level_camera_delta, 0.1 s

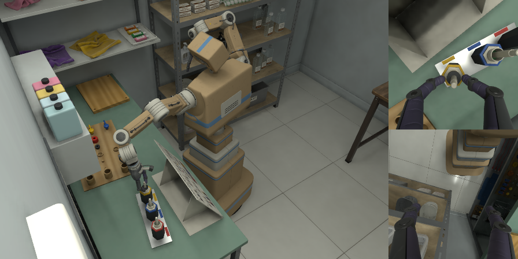R 0 1162 1891, 0 100 0, -68 0 -73, 126, tips 0 -74 146, 0 74 147. L -251 1274 974, 21 98 -2, -8 0 -100, 32, tips 0 25 146, 0 -24 146. Base. Camera 1400, 0 68 73, 100 1 0

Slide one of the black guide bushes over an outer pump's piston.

R500500500i500500500 L483487513502514504507t500505500i500495500 B500500500
